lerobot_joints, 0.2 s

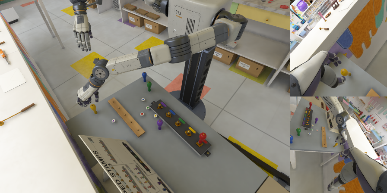R joints -39 117 42 97 129 -55 -32, 540 -319 1113, 0 0 -100, 65 76 0, 96, tips 15 -12 123, 21 106 124, 4 106 125, -13 107 122, -28 104 102. L joints 97 -8 -120 41 103 -41 25, 730 -99 958, 0 0 -100, -90 45 0, 42, tips 15 -18 124, 24 -76 125, 6 -76 125, -10 -40 66, -22 -39 59. Torso joints 694. Base. Camera 885 500 1638, -42 -48 -77, -71 70 -5
{"right_j1.pos": -38.5, "right_j2.pos": 116.8, "right_j3.pos": 41.8, "right_j4.pos": 97.2, "right_j5.pos": 129.0, "right_j6.pos": -54.8, "right_j7.pos": -31.9, "right_grip.pos": 100, "right_thumb_x.pos": 15.0, "right_thumb_y.pos": -12.0, "right_thumb_z.pos": 123.1, "right_index_x.pos": 21.1, "right_index_y.pos": 105.7, "right_index_z.pos": 124.2, "right_middle_x.pos": 4.0, "right_middle_y.pos": 106.3, "right_middle_z.pos": 125.3, "right_ring_x.pos": -12.5, "right_ring_y.pos": 106.7, "right_ring_z.pos": 121.6, "right_little_x.pos": -28.1, "right_little_y.pos": 104.4, "right_little_z.pos": 102.2, "left_j1.pos": 96.6, "left_j2.pos": -7.7, "left_j3.pos": -119.9, "left_j4.pos": 40.9, "left_j5.pos": 103.0, "left_j6.pos": -40.9, "left_j7.pos": 25.1, "left_grip.pos": 44, "left_thumb_x.pos": 15.4, "left_thumb_y.pos": -18.2, "left_thumb_z.pos": 124.2, "left_index_x.pos": 24.2, "left_index_y.pos": -75.8, "left_index_z.pos": 125.4, "left_middle_x.pos": 6.3, "left_middle_y.pos": -75.5, "left_middle_z.pos": 125.4, "left_ring_x.pos": -9.9, "left_ring_y.pos": -40.4, "left_ring_z.pos": 66.3, "left_little_x.pos": -21.5, "left_little_y.pos": -38.8, "left_little_z.pos": 59.1, "t1.pos": 694.2, "forward.pos": 0.0, "left.pos": 0.0, "turn_left.pos": 0.0}

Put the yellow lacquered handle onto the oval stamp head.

{"right_j1.pos": -38.7, "right_j2.pos": 116.7, "right_j3.pos": 41.7, "right_j4.pos": 97.3, "right_j5.pos": 129.0, "right_j6.pos": -54.5, "right_j7.pos": -32.0, "right_grip.pos": 100, "right_thumb_x.pos": 14.9, "right_thumb_y.pos": -12.0, "right_thumb_z.pos": 123.1, "right_index_x.pos": 21.1, "right_index_y.pos": 105.6, "right_index_z.pos": 124.3, "right_middle_x.pos": 3.9, "right_middle_y.pos": 106.3, "right_middle_z.pos": 125.3, "right_ring_x.pos": -12.6, "right_ring_y.pos": 106.7, "right_ring_z.pos": 121.6, "right_little_x.pos": -28.2, "right_little_y.pos": 104.3, "right_little_z.pos": 102.2, "left_j1.pos": 94.1, "left_j2.pos": -7.5, "left_j3.pos": -117.9, "left_j4.pos": 40.1, "left_j5.pos": 99.7, "left_j6.pos": -40.7, "left_j7.pos": 25.4, "left_grip.pos": 44, "left_thumb_x.pos": 15.8, "left_thumb_y.pos": -18.3, "left_thumb_z.pos": 124.1, "left_index_x.pos": 24.1, "left_index_y.pos": -75.8, "left_index_z.pos": 125.3, "left_middle_x.pos": 6.0, "left_middle_y.pos": -75.9, "left_middle_z.pos": 125.4, "left_ring_x.pos": -9.9, "left_ring_y.pos": -40.4, "left_ring_z.pos": 66.3, "left_little_x.pos": -20.7, "left_little_y.pos": -38.8, "left_little_z.pos": 58.5, "t1.pos": 696.0, "forward.pos": 0.0, "left.pos": 0.2, "turn_left.pos": 0.0}
